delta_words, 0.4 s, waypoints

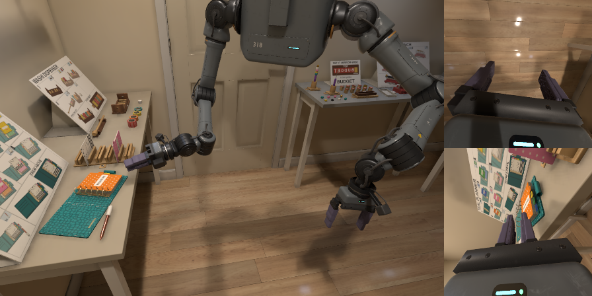R -320 521 673, -91 16 -39, -1 92 39, 16. L 388 614 503, -11 99 -11, -99 -11 0, 94. Base. Camera 1361, 0 55 83, 100 -1 0

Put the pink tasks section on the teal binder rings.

R right 2 up 19 away 26 tipaway 8 ccw 14 tipleft 9 L left 1 B500500500
